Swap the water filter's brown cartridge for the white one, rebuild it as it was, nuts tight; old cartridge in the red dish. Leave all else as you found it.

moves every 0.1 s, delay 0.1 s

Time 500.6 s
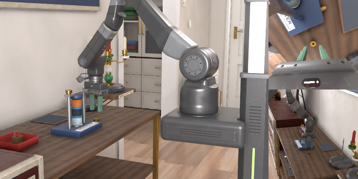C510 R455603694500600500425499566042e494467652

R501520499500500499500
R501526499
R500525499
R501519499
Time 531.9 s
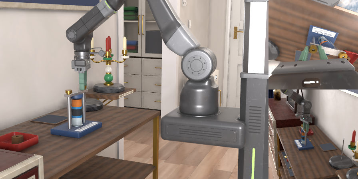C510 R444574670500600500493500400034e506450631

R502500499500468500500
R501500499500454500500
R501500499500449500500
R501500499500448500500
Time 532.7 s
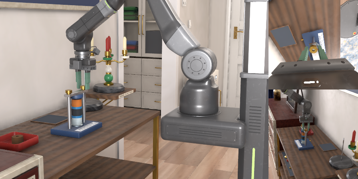C510 R444574670500600500589500455034e506450631

R502500499500449500500
R501500499500448500500
R501500499500448500500
R501500500500448500500
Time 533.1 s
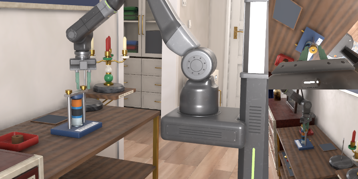C510 R444574670500600500595500530034e506450631

R501501500500448500500
R501501500500448500500
R501500499500448500500
R501500499500448500500
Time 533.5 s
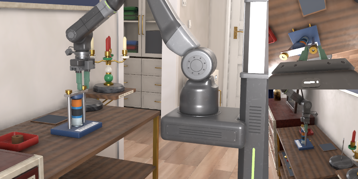C510 R444574670500600500547500588034e506450631

R502500499500449500500
R502500500500449500500
R501500500500448500500
R501501499500459500500
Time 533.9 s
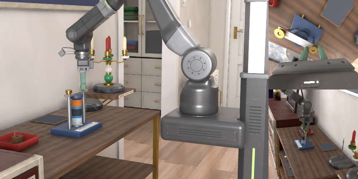C510 R444574670501600500473500596034e506450631

R501501499500480500500
hold
hold
R501500500500500500466
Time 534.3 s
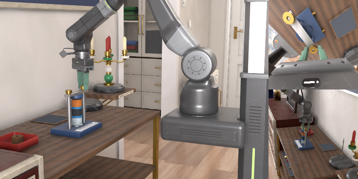C510 R444574670501600500440500580034e506450631

hold
hold
hold
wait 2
R501500500500504501500
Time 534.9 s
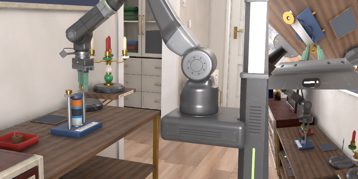C510 R444574670501600500440501580025e506450631

R501500500500521501500
R501500500500540500500
R501500500500548500500
R501500500500550500500
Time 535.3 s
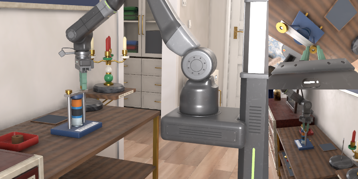C510 R444574670501600500466501594025e506450632

R501500500500550500500
R501500500500550500500
R501500500500550500500
R501500500500550500500
